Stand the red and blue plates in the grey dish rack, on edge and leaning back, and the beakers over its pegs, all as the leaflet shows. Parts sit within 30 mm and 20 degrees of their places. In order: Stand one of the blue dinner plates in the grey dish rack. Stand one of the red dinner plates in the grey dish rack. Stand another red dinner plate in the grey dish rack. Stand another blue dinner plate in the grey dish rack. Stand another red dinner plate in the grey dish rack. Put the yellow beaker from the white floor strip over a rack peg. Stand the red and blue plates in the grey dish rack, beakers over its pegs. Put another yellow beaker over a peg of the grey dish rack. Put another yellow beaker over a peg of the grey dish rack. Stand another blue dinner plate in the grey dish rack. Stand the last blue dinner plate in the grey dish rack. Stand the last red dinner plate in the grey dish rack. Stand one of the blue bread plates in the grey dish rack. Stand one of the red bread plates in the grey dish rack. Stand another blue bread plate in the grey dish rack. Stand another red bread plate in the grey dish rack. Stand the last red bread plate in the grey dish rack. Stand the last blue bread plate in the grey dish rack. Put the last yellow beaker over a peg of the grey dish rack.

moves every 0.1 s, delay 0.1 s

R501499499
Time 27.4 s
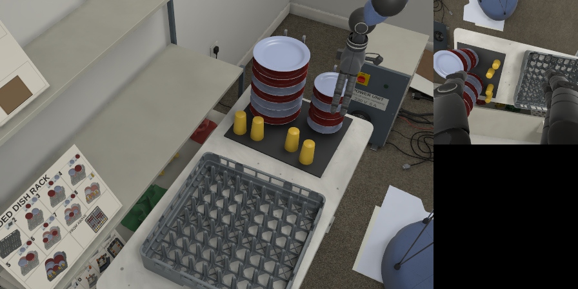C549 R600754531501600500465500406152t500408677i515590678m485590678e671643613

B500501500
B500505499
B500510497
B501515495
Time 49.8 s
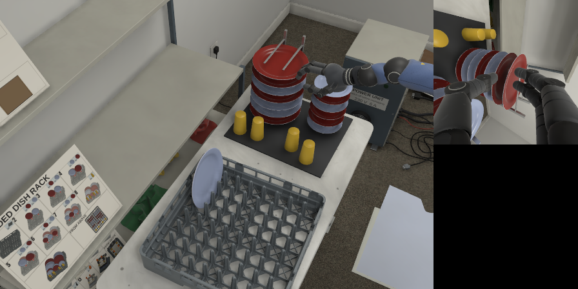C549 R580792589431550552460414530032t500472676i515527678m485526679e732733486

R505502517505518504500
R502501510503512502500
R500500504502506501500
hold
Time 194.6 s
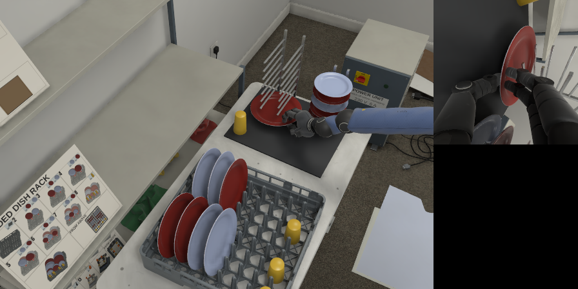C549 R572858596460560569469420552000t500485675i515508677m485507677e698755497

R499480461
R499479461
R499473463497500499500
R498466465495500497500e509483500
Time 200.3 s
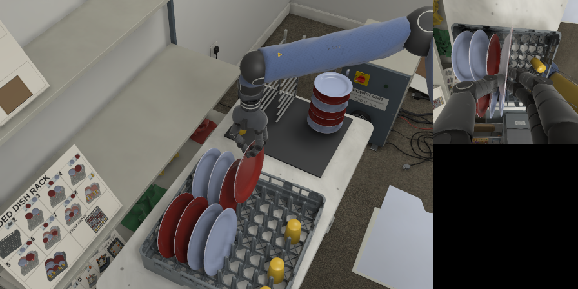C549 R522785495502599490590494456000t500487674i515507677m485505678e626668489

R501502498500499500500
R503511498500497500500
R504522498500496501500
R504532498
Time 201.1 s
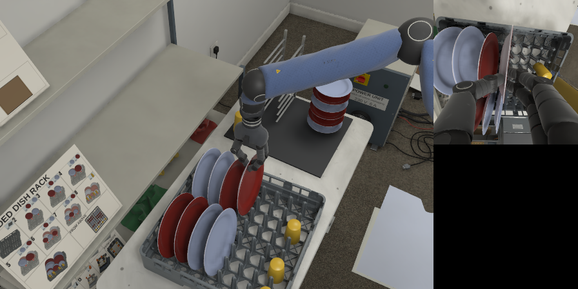C549 R524805495502599489591494460000t500487674i515507677m485505678e626678493

R500512497
R500503498
hold
hold
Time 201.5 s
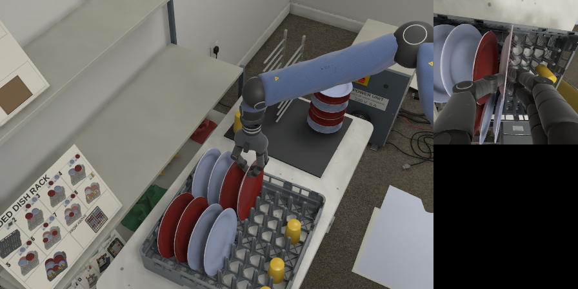C549 R524810495501599489591494460000t500487674i515507677m485505678e625682494

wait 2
R501499498t500512495i500485492m500482490
Rt500504499i500495498m500494497
R502497498t500499500i500501500m500501500
R502494498t500498500i500502500m500502500
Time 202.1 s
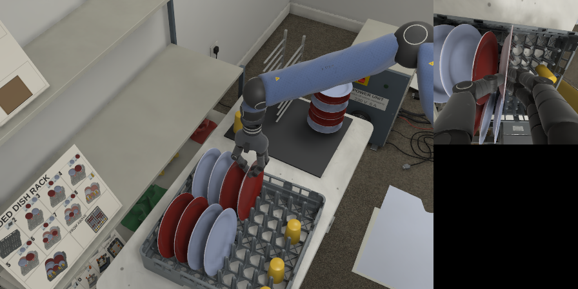C549 R524811495501599490591495460000t500486675i515507677m485506678e625682494

R501487498t500497500i500503500m500503500
R500479499t500497500i500504500m500504500
R501468499t500487501i500515500m500517500
R501460499t500486501i500515500m500517500
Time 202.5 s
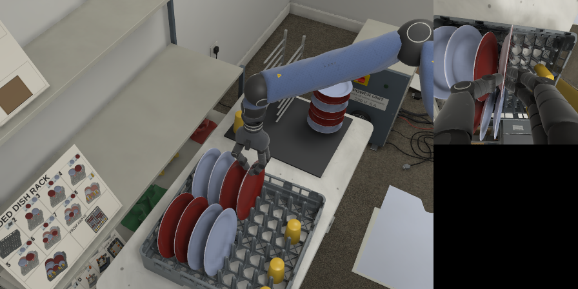C549 R525806495501599490591495460005t500483675i515511677m485509678e627680493

R501455500t500491501
R501456500t500499501i500505501e501477491
R500465499i500502501
R499476498
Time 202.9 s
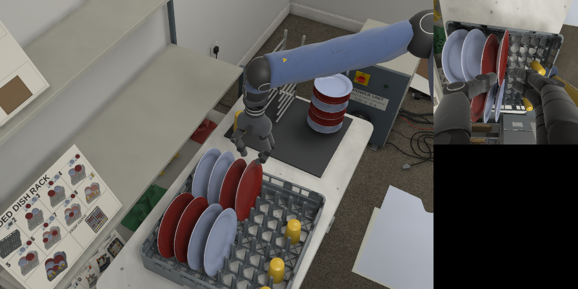C549 R525789495501599490591495460032t500471676i515525678m485526678e630670491

R500489499
R500495499
hold
R500498498
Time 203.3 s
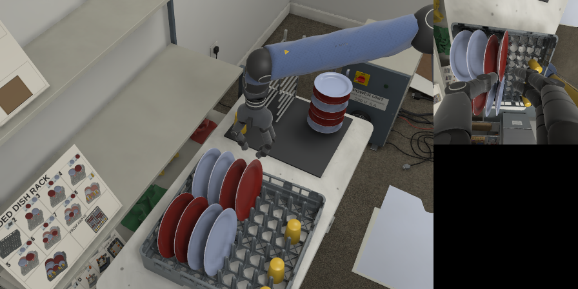C549 R525783495501599490591495460032t500472677i515526678m485526678e630667489

hold
B502494495
B506485486
B510474477
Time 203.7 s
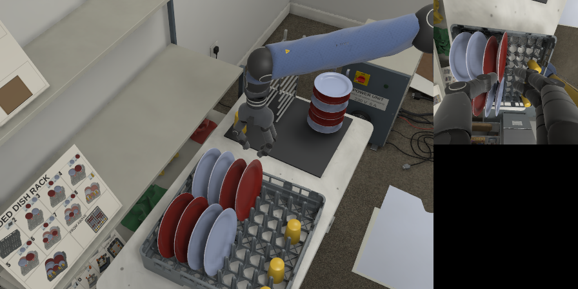C549 R527782497502599490591494459032t500472677i515526678m485526678e632667490

B514465468
B516458462
B517454459
B517453458
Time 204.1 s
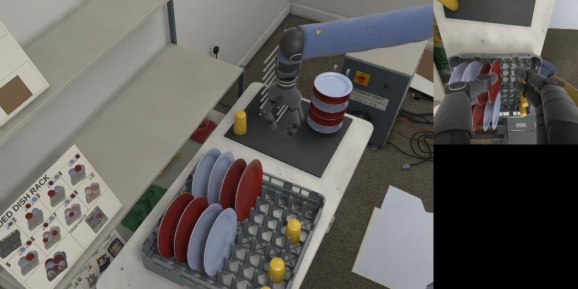C549 R554783521500599489586494450032t500472677i515526678m485526678e654667502

B516455459
B514460464
B512468472
B509478481
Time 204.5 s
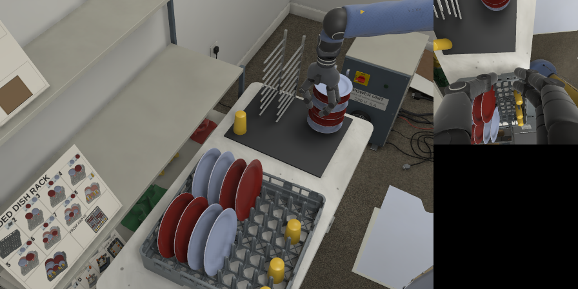C549 R587783544499599489580495441032t500472677i515526678m485526678e685667515

B504490490
hold
hold
hold
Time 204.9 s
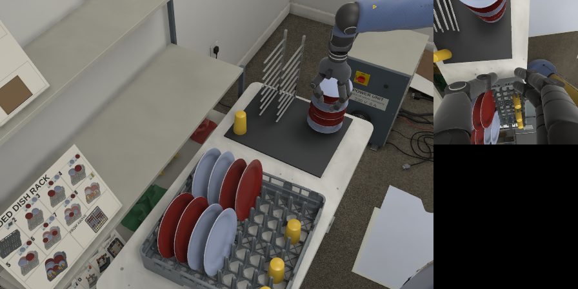C549 R594783549499599489579495439032t500472677i515526678m485526678e694667518

hold
hold
hold
hold
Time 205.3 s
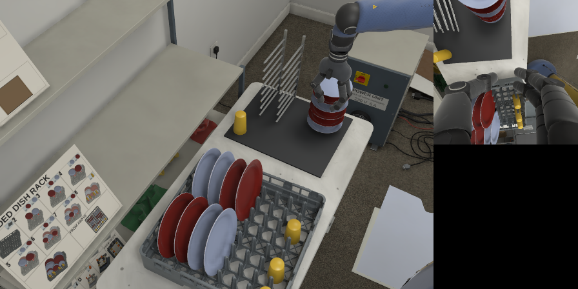C549 R594783549499599489579495439032t500472677i515526678m485526678e695667518

hold
hold
hold
R506503503499504500500
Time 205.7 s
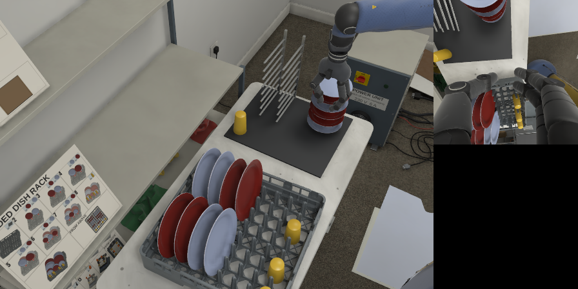C549 R594783549499599490579495439032t500472677i515526678m485526678e694667518

R511506506497508500500
R516509510494514502500
R517509512491519504500
R518509514489523505500
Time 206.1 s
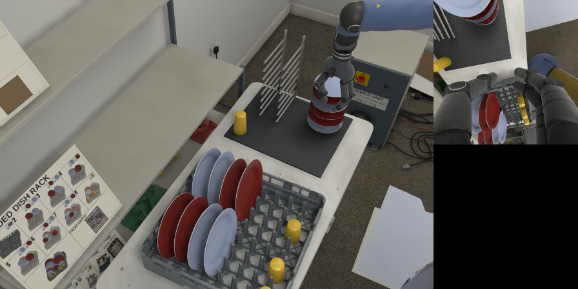C549 R599786552495599484569491428032t500472677i515526678m485526678e699671520

R517508513488524506500
R515508512488525506500
R514507511488525506500
R513506510488525507500
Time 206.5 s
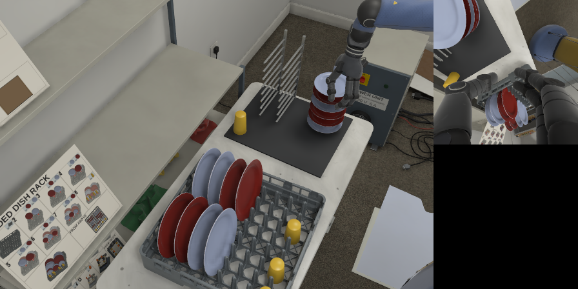C549 R605789558480594471541482411032t500472677i515526678m485526678e713683523

R513506510488525507500e541534500
R513506509488525507500e541535498
R512505508488525507500e541537496
R511505508488525507500e544536493
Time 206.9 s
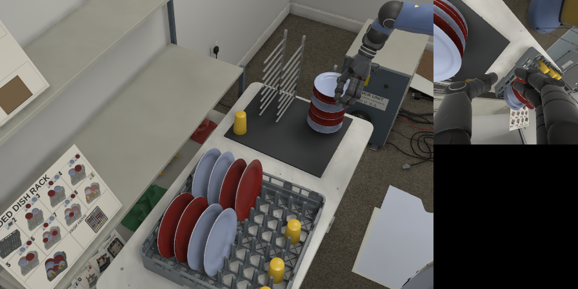C549 R610792563460585467509468406032t500472677i515526678m485526678e730697523

R511505508488525508500
R511505507488526508500
R511504507488526508500
R510504506488525508500
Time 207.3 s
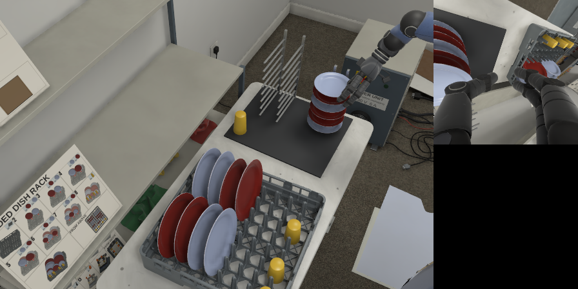C549 R614795567441575471480451415032t500472677i515526678m485526678e748711519

R509504506488525508500
R510505507489526508500
R510504507489525508500
R511504507488525508500e533520478
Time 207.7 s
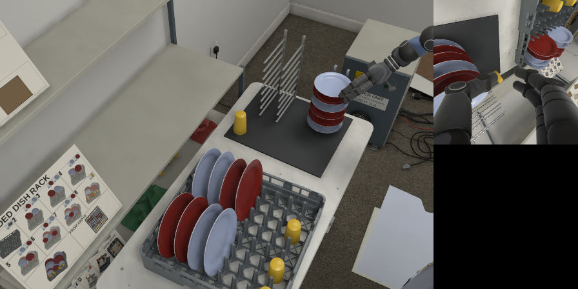C549 R618797571426565483458435437032t500472677i515526678m485526678e765724512

R510504507488526508500
R510505507489526508500
R511506507489526508500
R512505509489526508500
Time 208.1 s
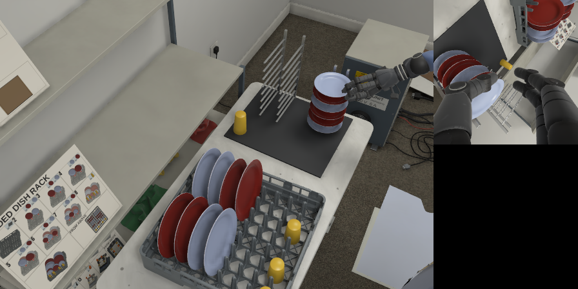C549 R623799575417555502447422468032t500472677i515526678m485526678e778732503

R512505510490526508500
R513506511490526508500
R513506512490525509500
R514507513491523508500
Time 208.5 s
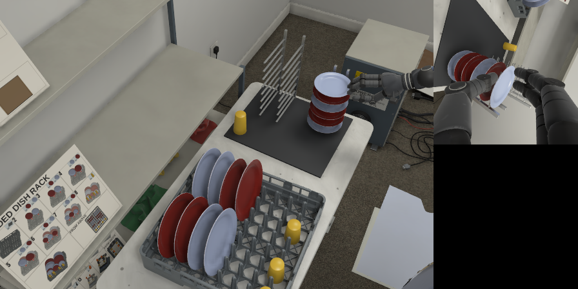C549 R629802581416549525450414501032t500472677i515526678m485526678e787736495

R513506514493521507500
R511504513497516505500
R508503510499511503500
R505501506500506502500
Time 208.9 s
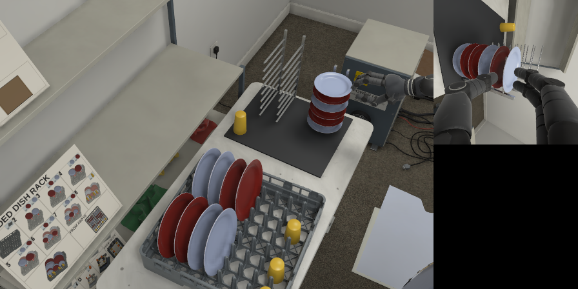C549 R634805588421545542460411521032t500472677i515526678m485526678e791739492

Re499498501
hold
hold
R494502502t500505500i500495500m500495500
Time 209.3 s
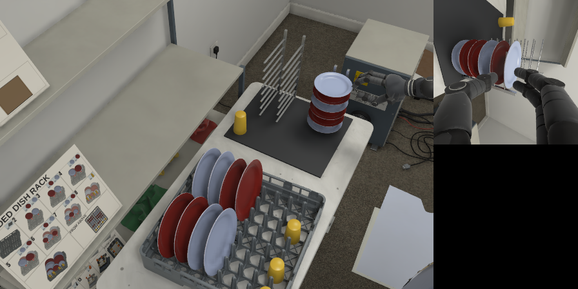C549 R635805589422544545462410522032t500472677i515526678m485526678e791739491

R489504506i500494500
R485507508t500506500i500494500m500495500
R485507507t500506500i500494500m500494500
R489505505t500505500i500494500m500494500
